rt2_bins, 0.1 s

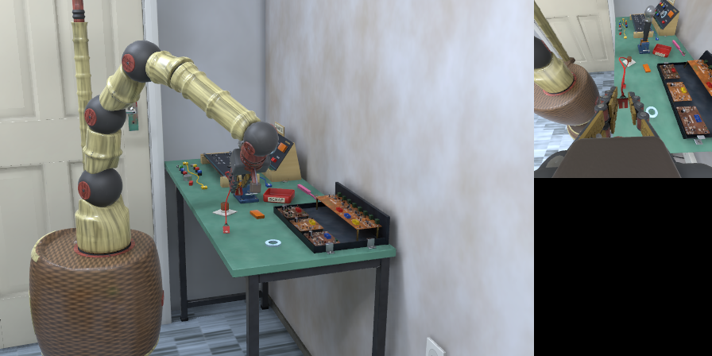R 436 -179 212, -15 78 -61, 98 19 0, 21. Base. Camera 343 -1860 707, 10 96 -27, 99 -10 0

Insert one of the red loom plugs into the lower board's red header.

0 129 120 115 129 129 128 255 128 128 128
